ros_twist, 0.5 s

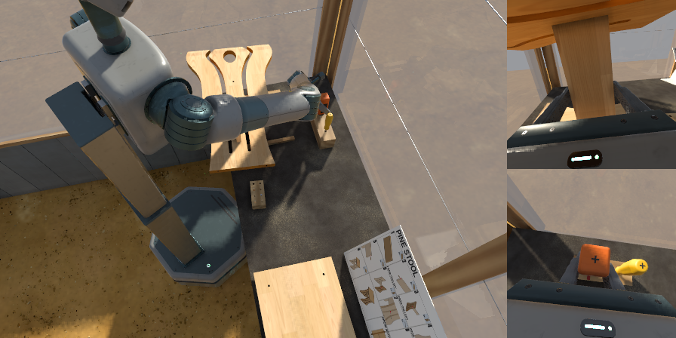R 769 -153 840, 50 -29 -82, -51 -86 0, 42. L 408 69 901, 83 -56 -5, -55 -83 8, 100. Base. Camera -110 -730 2099, 29 39 -88, 75 -66 -5

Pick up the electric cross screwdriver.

right_twist: {linear: {x: -0.002, y: 0.000, z: 0.122}, angular: {x: 0.00, y: 0.00, z: 0.00}}
right_gripper: {position: 0.032}
left_twist: {linear: {x: 0.000, y: 0.000, z: 0.000}, angular: {x: 0.00, y: 0.00, z: 0.00}}
left_gripper: {position: 0.090}
cmd_vel: {linear: {x: 0.000, y: 0.000}, angular: {z: 0.000}}
